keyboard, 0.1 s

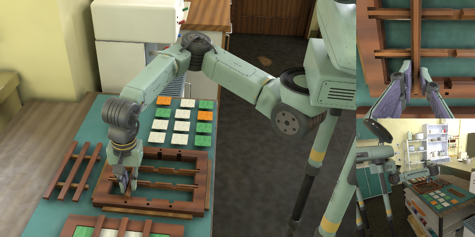R -135 743 687, 0 100 0, 99 0 -12, 13. Base. Camera 1557, 0 60 80, 100 0 0

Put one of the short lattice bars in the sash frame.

> f2 x13
